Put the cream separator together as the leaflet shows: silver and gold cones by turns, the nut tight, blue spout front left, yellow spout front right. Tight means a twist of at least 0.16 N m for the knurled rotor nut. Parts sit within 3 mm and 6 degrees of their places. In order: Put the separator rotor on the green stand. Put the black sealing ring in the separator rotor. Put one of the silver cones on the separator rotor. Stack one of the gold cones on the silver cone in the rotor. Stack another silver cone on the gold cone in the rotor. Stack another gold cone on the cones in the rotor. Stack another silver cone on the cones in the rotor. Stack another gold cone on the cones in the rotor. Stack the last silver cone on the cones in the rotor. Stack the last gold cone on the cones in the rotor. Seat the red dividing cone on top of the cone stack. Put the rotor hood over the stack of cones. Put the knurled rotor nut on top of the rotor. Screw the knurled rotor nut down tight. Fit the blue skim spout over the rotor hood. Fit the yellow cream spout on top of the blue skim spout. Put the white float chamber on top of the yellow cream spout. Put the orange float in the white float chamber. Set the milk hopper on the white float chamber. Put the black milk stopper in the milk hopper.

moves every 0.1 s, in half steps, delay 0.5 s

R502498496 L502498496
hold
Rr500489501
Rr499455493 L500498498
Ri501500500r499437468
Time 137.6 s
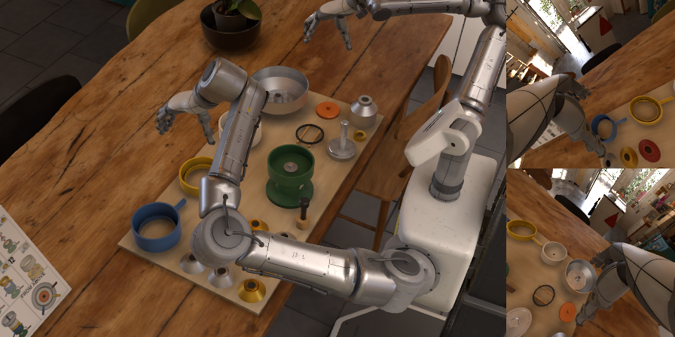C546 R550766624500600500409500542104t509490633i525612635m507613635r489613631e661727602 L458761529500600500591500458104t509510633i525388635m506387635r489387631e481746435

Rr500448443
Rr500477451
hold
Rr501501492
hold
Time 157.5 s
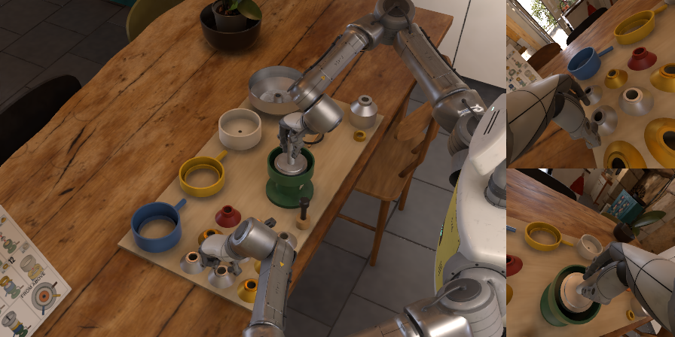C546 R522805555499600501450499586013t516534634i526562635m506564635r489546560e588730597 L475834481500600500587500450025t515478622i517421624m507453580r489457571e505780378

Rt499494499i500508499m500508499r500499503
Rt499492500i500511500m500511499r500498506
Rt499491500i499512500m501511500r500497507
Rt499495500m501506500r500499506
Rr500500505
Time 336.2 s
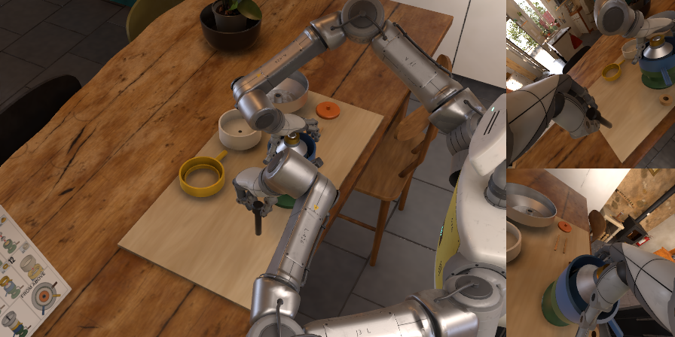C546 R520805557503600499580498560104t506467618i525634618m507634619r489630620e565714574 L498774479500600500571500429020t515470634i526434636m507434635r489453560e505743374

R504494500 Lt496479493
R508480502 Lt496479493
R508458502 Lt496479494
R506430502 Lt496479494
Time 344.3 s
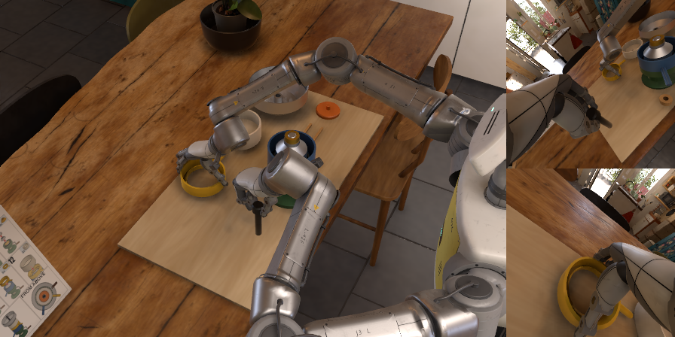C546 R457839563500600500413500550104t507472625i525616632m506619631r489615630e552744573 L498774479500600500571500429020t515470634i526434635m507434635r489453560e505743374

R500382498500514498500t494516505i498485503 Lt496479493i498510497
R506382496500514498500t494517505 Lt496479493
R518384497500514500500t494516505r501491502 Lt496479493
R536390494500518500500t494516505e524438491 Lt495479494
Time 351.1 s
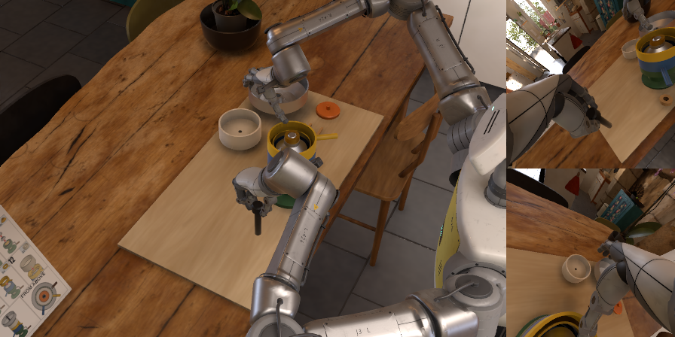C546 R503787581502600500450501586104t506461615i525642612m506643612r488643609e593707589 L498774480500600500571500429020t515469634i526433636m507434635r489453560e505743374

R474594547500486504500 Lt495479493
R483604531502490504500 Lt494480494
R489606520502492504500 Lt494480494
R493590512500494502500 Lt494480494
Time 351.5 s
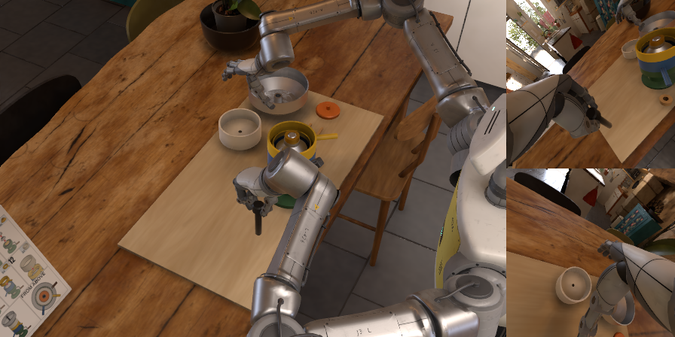C546 R492795600502600500433501574104t506461615i525642612m506643612r488643609e592715593 L499774480500600500571500429020t515469634i526433636m507434635r489453560e505743374

R498566508500496502500 Lt494479494
R500538502 Lt494479493
R502514498502498502500 Lt494479493
Lt494479493
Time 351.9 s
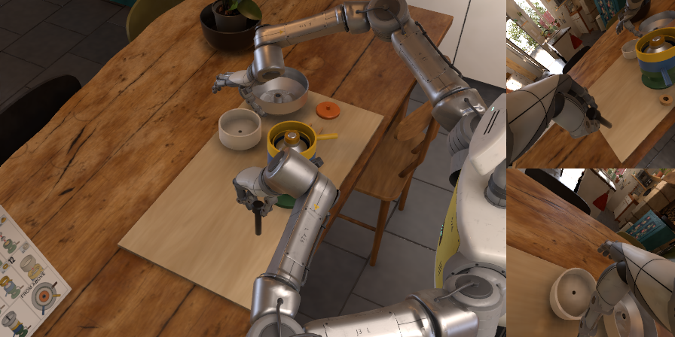C546 R486815609501600500426501567104t506461615i525642612m506643612r488643609e585727595 L498774480500600500571500429020t515469634i526433636m507434635r489453560e505743374

Lt494480493
Lt494480494
R500498498 Lt494480494
Lt494479494
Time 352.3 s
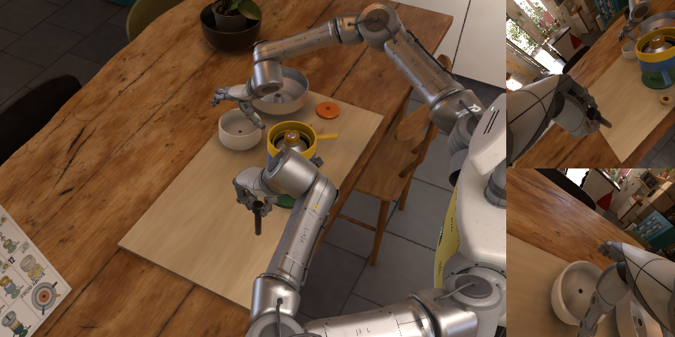C546 R485827611501600500424501565104t506461615i525642612m506643612r488643609e581735596 L498774480500600500571500429020t515470634i526433636m507434635r489453560e505743374

R500508496 Lt494479494
R500522496 Lt494479493
R500530496 Lt494479493
R502526496 Lt494479493
R502516498 Lt494480493
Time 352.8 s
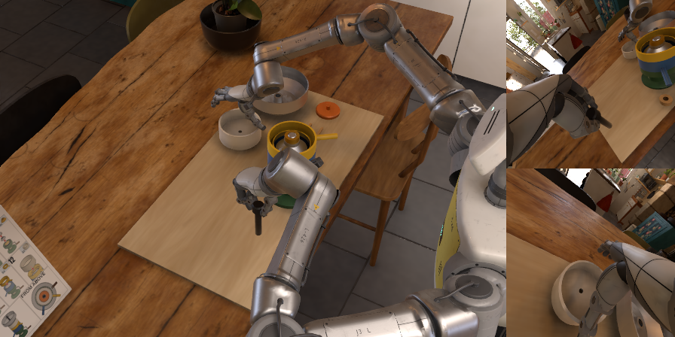C546 R484827611500600500423500564104t506461615i525642612m506643612r488643609e581735596 L498774479500600500571500429020t515470634i526433636m507434635r489453560e505743374

Lt494480493
Lt494480494
Ri500499501m500499501r500498501 Lt494479494
Rt500502501i500495504m500496504r500495505 Lt494479494
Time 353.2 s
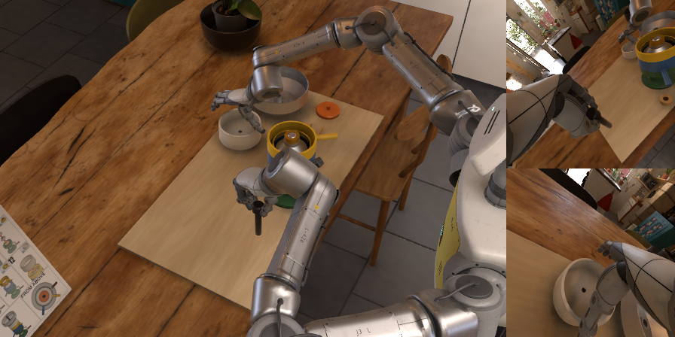C546 R484832611500600500423500564104t506461615i525642612m506643612r488643609e580737595 L498774479500600500571500429020t515469634i526433636m507434635r489453560e505743374

Rt501506504i500492508m500492508r500491508 Lt494479493
Rt501508508i500490510m500490510r500490509 Lt494479493
Rt501511509i500490509m500489509r500489509 Lt494479493
Rt501511507i500489508m500489508r500489508 Lt494480494
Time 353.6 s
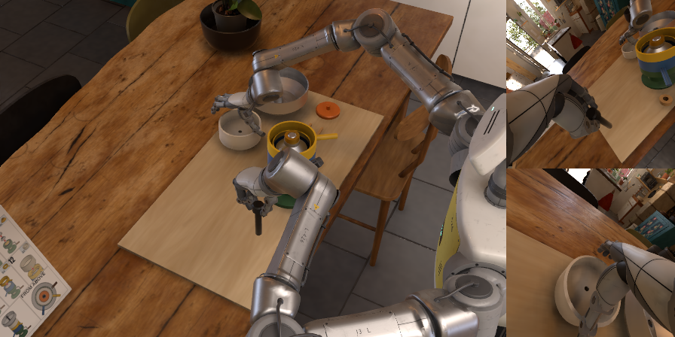C546 R484834611500600500423500564104t506461615i525642612m506643612r488643609e579739595 L499774479500600500571500429020t515470634i526433636m507434635r489453560e505743374

Rt500502502i500489508m500489508r500489508 Lt494480494
Rt500497497i500489507m500489507r500489507 Lt494480493
Rt499499499i500498501m500500499r500497503 Lt494479493
Rt499512505i500498499m500502497 Lt494479493
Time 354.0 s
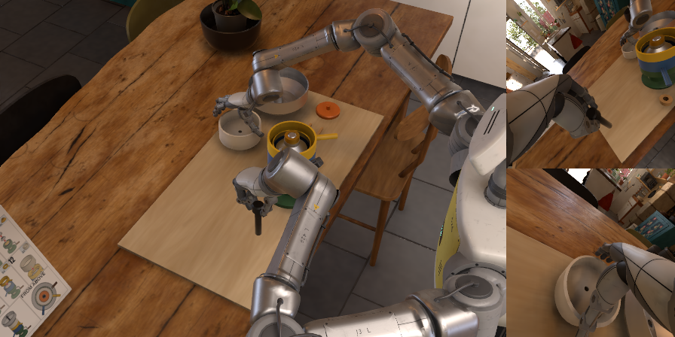C546 R484834611500600500423500564104t506467621i525633621m506633622r488633618e579739595 L498774479500600500571500429020t515469634i526433636m507434635r489453560e505743374

Rt499522510i500496500m500501498r500503499 Lt494480494
Rt498514505i499493501m500496500r500497501 Lt494480494
R502496496t498514505i499490504m500492503r501490503 Lt494480494
Rt498516505i499489504 Lt494479493
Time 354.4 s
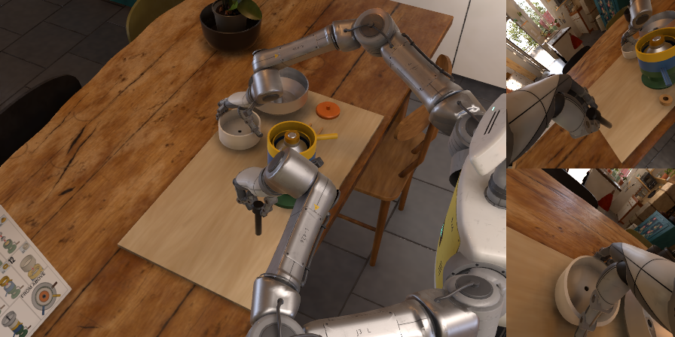C546 R484834611500600500423500564104t506469622i525621630m506621631r488620628e579738595 L498774479500600500571500429020t515470634i526433636m507434635r489453560e505743374

Rt498517505 Lt494479493
Rt498519506i499490504 Lt494479493
Rt498520506i499489504m500493502r501492502 Lt494480494
Rt497520506r501491502 Lt494480494
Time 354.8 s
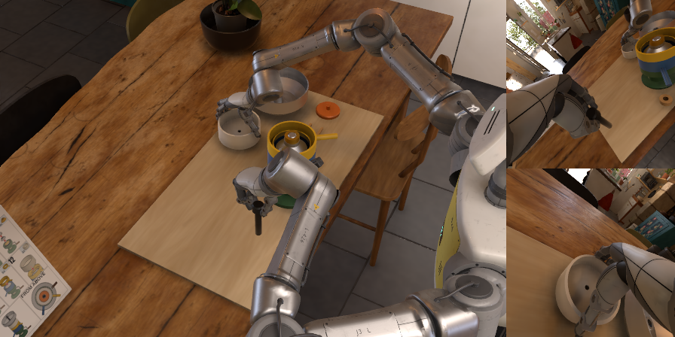C546 R484834611501600500423500564104t507478628i525622628m506624628r488622627e579738595 L499774479500600500571500429020t515470634i526433636m507434635r489453560e505743374

Rt497521506 Lt494480494
Rt497521506 Lt494480493
Rt497521506 Lt494479493
Rt497520506 Lt494479493
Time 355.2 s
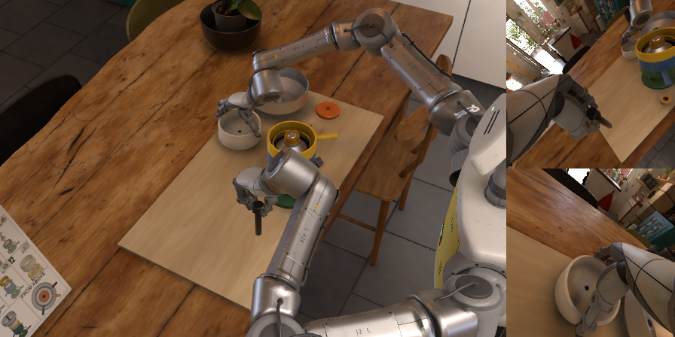C546 R484834611500600500423500564104t507478628i525621629m506622629r488620628e579738595 L498774479500600500571500429020t515469634i526433636m507434635r489453560e505743374

Rt497520506m500493501 Lt494480494
Rt497520506 Lt494480494
Rt496520506 Lt494480494
Rt496520506 Lt494480494
R502488498t496520506r501491503 Lt494479493
R502476498t496520506 Lt494479493
R500448496t496521506i498490503 Lt494479494
R502418496500502500500t496520506r501490503e514466499 Lt494480494
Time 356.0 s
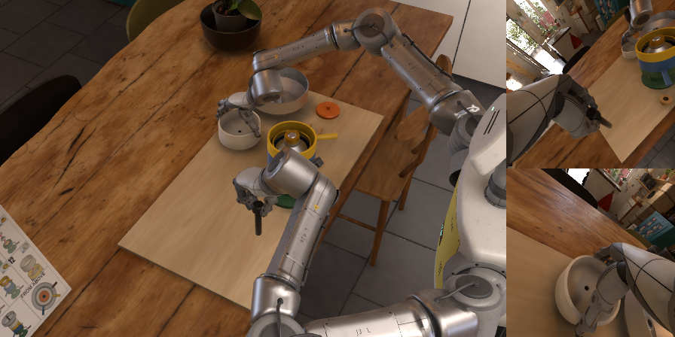C546 R484834611500600500423500564104t507478628i525620630m506622629r488619628e579738595 L498774479500600500571500429020t515470634i526433636m507434635r489453560e505743374

R502396496t496520506m501493502e516456497 Lt494480494
R502386498t496520506e518458497 Lt494479493
R500384496t496521506r501491502e518460495 Lt494479493
R502384496500502500500t496521506i499491503m500494501r501492502 Lt494480493
R507386488t496521506 Lt494480494
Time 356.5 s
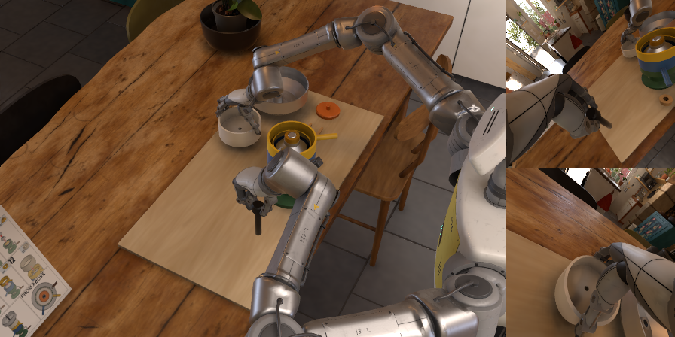C546 R484829611500600500423500564104t507477627i525620630m506621629r488619629e581736596 L498774480500600500571500429020t515470634i526433636m507434635r489453560e505743374

R513388479t496521506 Lt494480494
R524400459500502498500t495521506r502491502 Lt494480494
R537412440500504498500t495520506i498492502 Lt494480494
R546438420t495520506 Lt494479494
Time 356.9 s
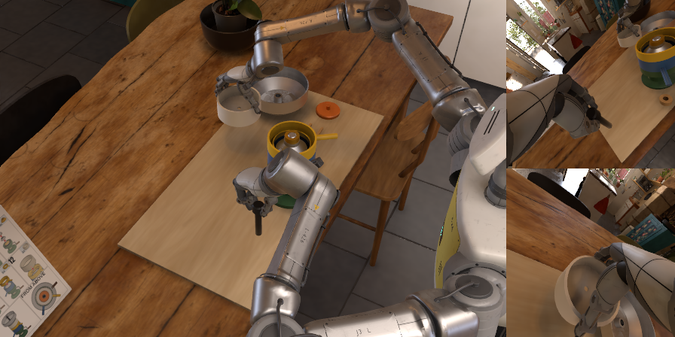C546 R484807611500600500424500565104t507477627i525619630m507621630r488619629e586726595 L499774479500600500571500429020t515470634i526433636m507434635r489453560e505743374

R554460408500504500500t495521506e530464491 Lt494479494
R558480405t495521506e524468491 Lt494479493
R559490401500502498500t495521506 Lt494480493
R559496401498502496500t495521506 Lt494480493
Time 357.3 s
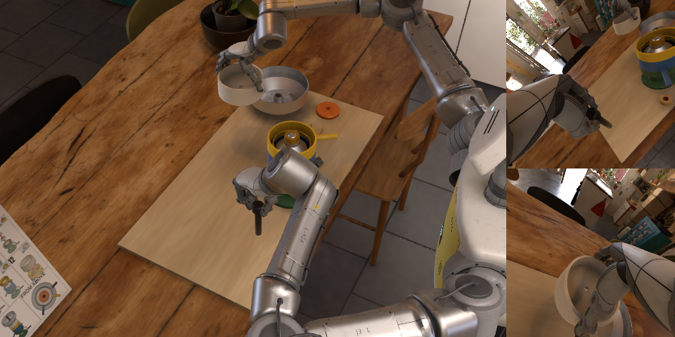C546 R487784607500600500425500566104t507477627i525619630m506621630r488618629e593717595 L498774480500600500571500429020t515470634i526433636m507434635r489453560e505743374

R559498401498504496500t495520506r501490503 Lt494480494
R561498401t495520506 Lt494480494
R559498401500502498500t495520506e495476484 Lt494480494
R552500412500502498500t495521506i499493502r502492502e489476481 Lt494480494
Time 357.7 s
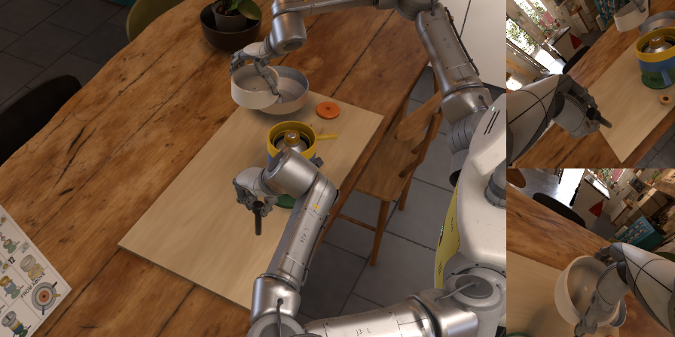C546 R498775589499600500427499568104t507477627i525619630m507621630r488618629e601709594 L499774479500600500571500429020t515470634i526433636m507434635r489453560e505743374

R541502428500502498500t495521506r502493502e485480483 Lt494479494
R526502455t495521506e486488489 Lt494479494
R511502480t495520506r501492502 Lt494479493
R504500494498500498500t494520506 Lt494480493
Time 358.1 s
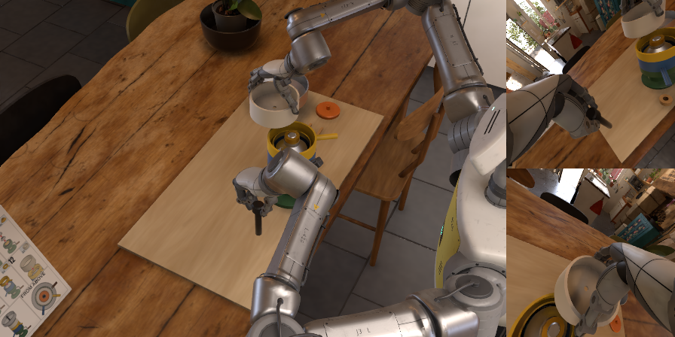C546 R511775569500600500428500570104t507477627i525619630m506621630r488618629e605705593 L498774479500600500571500429020t515470634i526433636m507434635r489453560e505743374

Rt494520506 Lt494480493
Rt494520506 Lt494480494
Rt494521506r502492502 Lt494480494
Rt494521506i498494502 Lt494480494
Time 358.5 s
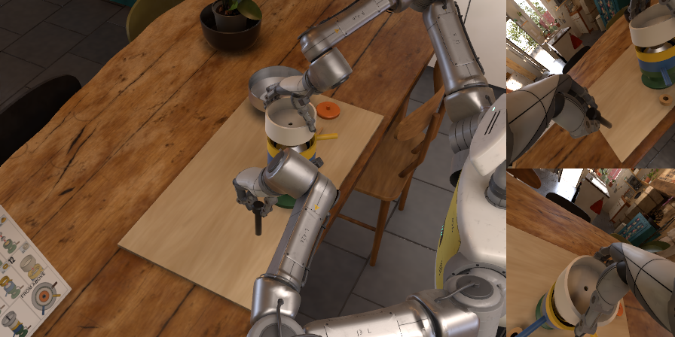C546 R520775555499600501429499571104t507477627i525619629m507621630r489619629e604701590 L498774479500600500571500429020t515470634i526433636m507434635r489453560e505743374

R504502498500500498500t494521506 Lt494480494
R504508496500500494500t494520506r502491502 Lt494480494
R506512494498500492500t494520506 Lt494479494
R506514494498500492500t494520506 Lt494479494
R504510496t494520506 Lt493480493
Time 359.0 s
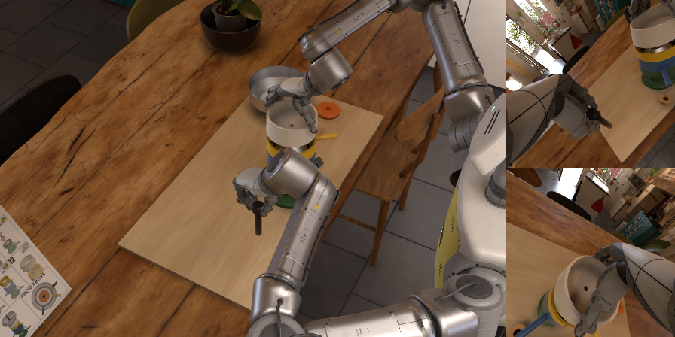C546 R520776554500600500429500571104t507477627i525619630m507621630r488619629e604701589 L498774479500600500571500429020t515470634i526433636m507434635r489453560e505743374

R502506498t494520506 Lt493480493
R500502500t494520506 Lt493480493
R498502502t494520506 Lt493480494
R498502502t494520506 Lt493480494
